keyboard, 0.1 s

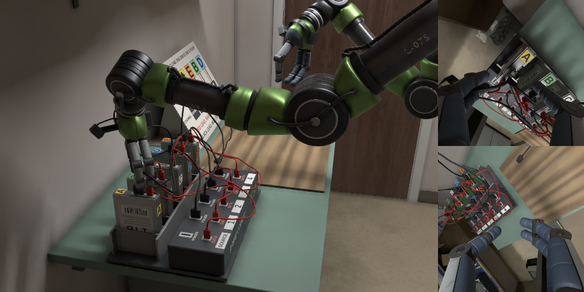R 169 375 1210, -34 92 -19, 71 38 60, 31, tips 0 -25 145, 12 23 146, -12 23 146. L -177 485 896, 7 99 -8, -38 10 92, 71, tips 0 45 145, 12 -44 146, -12 -44 146. Base. Camera 690, -1 43 90, 100 2 0

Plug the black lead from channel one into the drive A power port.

L> r8 x1
